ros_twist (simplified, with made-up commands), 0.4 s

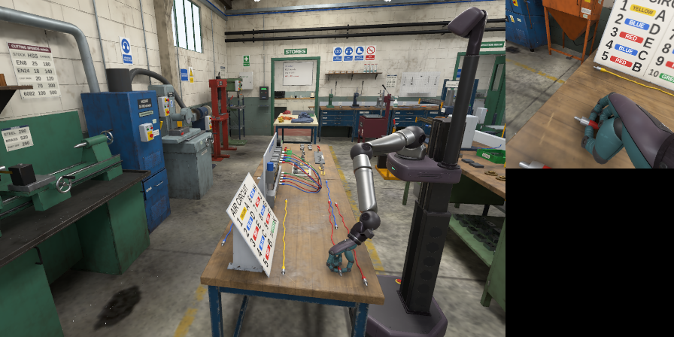R 461 592 -5, -1 39 -92, 100 2 0, 0, tips 18 35 105, 19 57 107, 7 44 64, -9 41 57, -21 41 52. Base. Camera 627 1512 709, 17 -94 -31, -99 -17 -2

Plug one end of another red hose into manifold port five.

twist: {linear: {x: 0.001, y: 0.025, z: 0.036}, angular: {x: 0.01, y: 0.00, z: -0.01}}
gripper: {position: 0.000}
thumb: {thumb_x: 0.002, thumb_y: 0.008, thumb_z: -0.006}
index: {index_x: 0.000, index_y: -0.007, index_z: -0.005}
middle: {middle_x: 0.000, middle_y: 0.000, middle_z: 0.000}
ring: {ring_x: -0.001, ring_y: 0.003, ring_z: -0.002}
little: {little_x: 0.000, little_y: 0.000, little_z: 0.000}
cmd_vel: {linear: {x: 0.000, y: 0.000}, angular: {z: 0.000}}
